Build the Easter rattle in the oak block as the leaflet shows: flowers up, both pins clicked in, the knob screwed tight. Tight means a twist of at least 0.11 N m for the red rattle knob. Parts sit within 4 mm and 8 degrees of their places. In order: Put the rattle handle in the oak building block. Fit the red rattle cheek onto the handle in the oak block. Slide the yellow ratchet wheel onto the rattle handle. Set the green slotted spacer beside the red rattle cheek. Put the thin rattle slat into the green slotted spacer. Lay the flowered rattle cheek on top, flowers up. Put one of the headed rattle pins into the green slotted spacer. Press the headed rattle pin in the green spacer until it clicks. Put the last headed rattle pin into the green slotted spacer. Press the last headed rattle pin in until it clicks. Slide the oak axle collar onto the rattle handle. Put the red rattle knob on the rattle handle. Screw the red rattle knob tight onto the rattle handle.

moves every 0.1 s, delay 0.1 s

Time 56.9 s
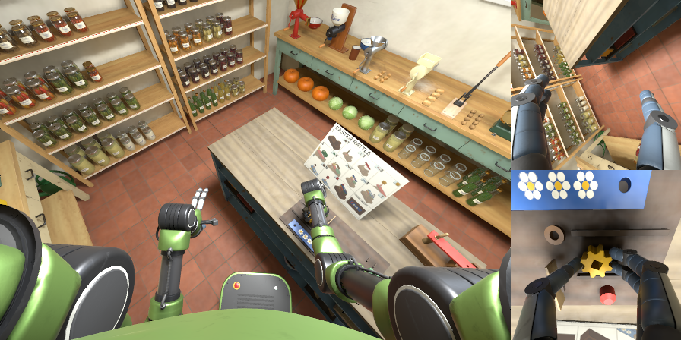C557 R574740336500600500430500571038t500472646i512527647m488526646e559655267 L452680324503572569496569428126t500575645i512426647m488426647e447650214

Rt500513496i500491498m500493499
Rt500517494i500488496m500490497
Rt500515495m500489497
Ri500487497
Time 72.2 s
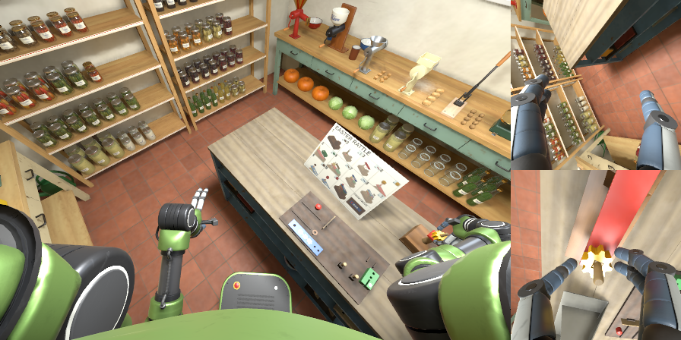C557 R698712308499600498450498413054t500464646i512535647m488534646e610640265 L452680324503572569496569428126t500575645i512426647m488426647e446650215

R499485499
R498476499
R495467497500498500500
R489463494500495500500
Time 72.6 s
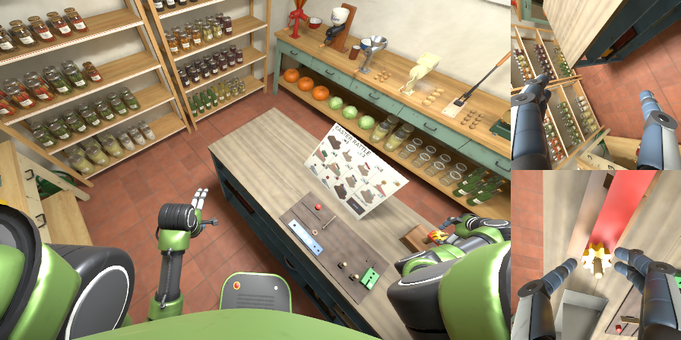C557 R698709308499600498450498413054t500464646i512535647m488534646e609640264 L452680324503572569496569428126t500575645i512426647m488426647e446650215

R475469486500488500500
R458480478500479500500
R444497470500472501500
R436512465501468501500
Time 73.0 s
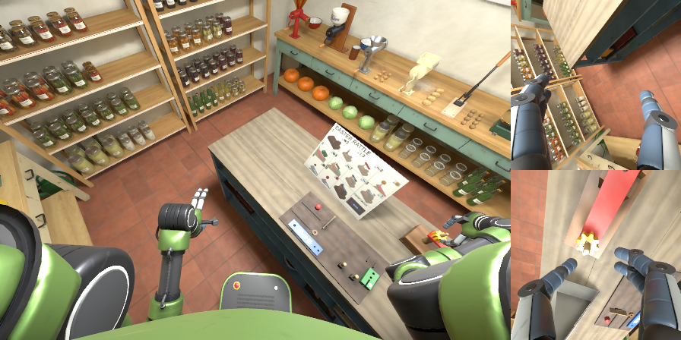C557 R692699305500600498460498408054t500464646i512535647m488534646e603645261 L452680324503572569496569428126t500575645i512426647m488426647e446650214

R432523464501466501500
R431529463501466501500
R431532464500466501500
R431533464500466501500
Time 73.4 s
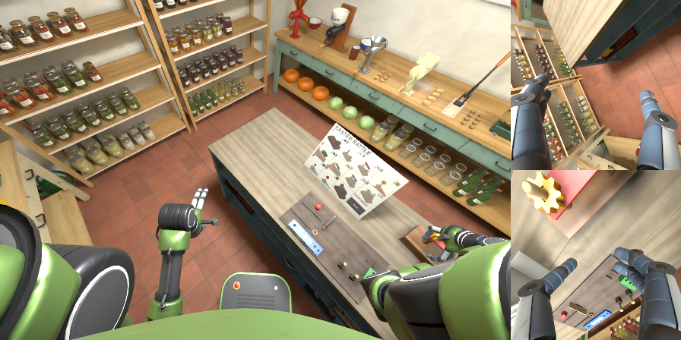C557 R671704294501600499496499400054t500464646i512535647m488534646e587653254 L452680324503572569496569428126t500575645i512426647m488426647e446650215

R430533465501465501500
R431533464501465501500
R431533464501465501500
R433533465500467501500
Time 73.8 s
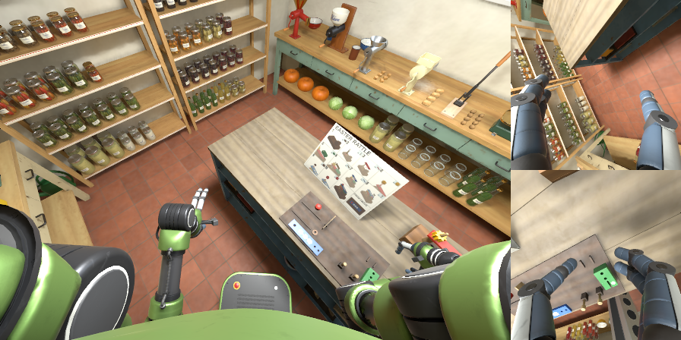C557 R649715282501600499534499406054t500464646i512535647m488534646e570657248 L452680324503572569496569428126t500575645i512426647m488426647e446650215

R442532470500471501500
R454530477500477501500
R471524485500485501500
R484517492
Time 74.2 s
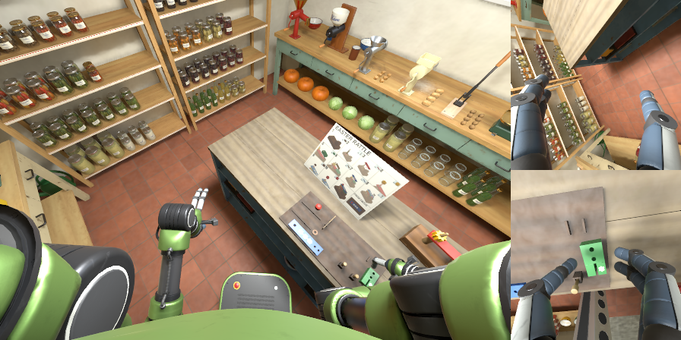C557 R630725272501600500563500423054t500464646i512535647m488534646e556658246 L452680324503572569496570428126t500575645i512426647m488426647e447650215

hold
hold
hold
hold
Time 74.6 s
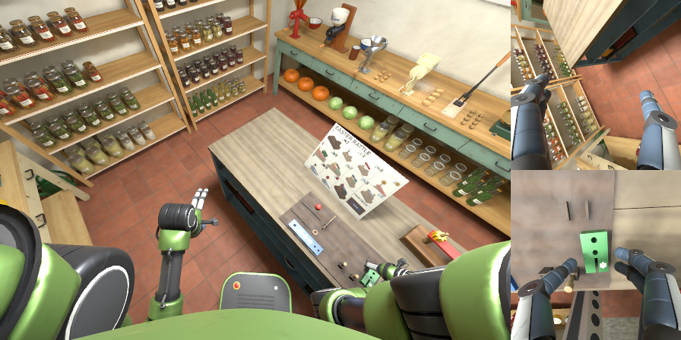C557 R626730270500600500569500427054t500464646i512535647m488534646e554657245 L452680324503572569496570428126t500575645i512426647m488426647e446650215

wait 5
R501500500
hold
hold
hold
R499504500
